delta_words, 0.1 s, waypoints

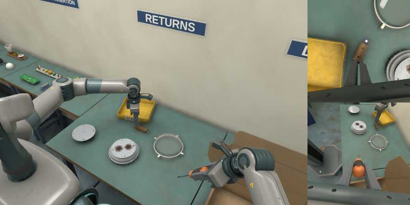R 151 696 461, -39 82 42, 74 0 68, 32. L -111 922 945, 0 100 0, 5 0 -100, 8. Base. Camera 968, -1 63 78, 100 1 0

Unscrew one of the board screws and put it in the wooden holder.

R right 0 tipaway 0 close 32 L right 9 down 9 tipaway 0 close 8 B500499500
